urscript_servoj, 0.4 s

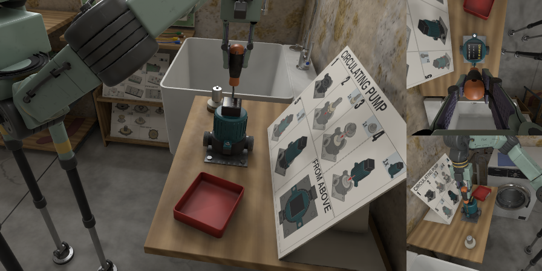R joints 15 123 -73 87 -56 105 156, 595 292 236, 0 0 -100, -96 -28 0, 31. Torso joints 603. Base. Camera 790 -364 511, -31 74 -60, 92 40 2
servoj([0.2575, 2.1546, -1.2815, 1.5260, -0.9805, 1.8387, 2.7262])
rq_move(189)
set_torso([0.603])
set_base([0.000, 0.000, 0.0000])

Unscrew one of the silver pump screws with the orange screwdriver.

servoj([0.2501, 2.1534, -1.2877, 1.5144, -0.9821, 1.8414, 2.7209])
rq_move(209)
